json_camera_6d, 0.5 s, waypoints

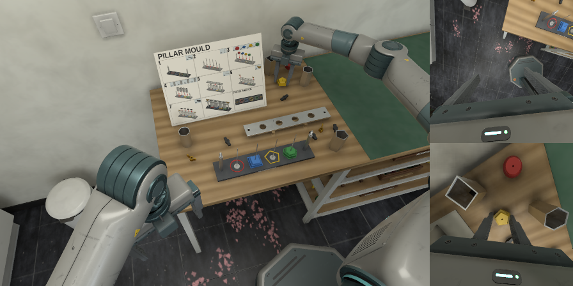R 307 -287 1222, 5 56 83, 92 30 -25, 46. L -93 188 563, 5 56 83, 79 -53 31, 128. Base. Camera 897, -5 -55 -83
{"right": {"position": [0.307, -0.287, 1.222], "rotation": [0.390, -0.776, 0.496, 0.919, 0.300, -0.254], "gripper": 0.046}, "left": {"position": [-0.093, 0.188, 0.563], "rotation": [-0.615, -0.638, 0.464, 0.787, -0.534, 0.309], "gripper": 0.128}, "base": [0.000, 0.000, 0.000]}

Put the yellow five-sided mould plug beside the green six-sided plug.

{"right": {"position": [0.281, -0.252, 1.105], "rotation": [0.382, -0.782, 0.492, 0.923, 0.292, -0.252], "gripper": 0.036}, "left": {"position": [-0.093, 0.189, 0.563], "rotation": [-0.615, -0.638, 0.463, 0.787, -0.533, 0.311], "gripper": 0.128}, "base": [0.000, 0.001, 0.000]}
